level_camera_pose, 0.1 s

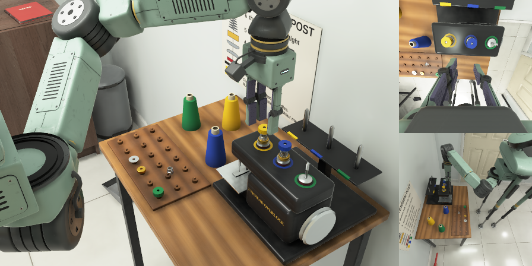R 109 456 656, 1 100 0, 54 0 -84, 36. Base. Camera 715, -2 59 80, 100 3 0
R527614414501600500554500416036 B500500500

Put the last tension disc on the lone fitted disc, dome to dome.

R515615421500600500555500417036
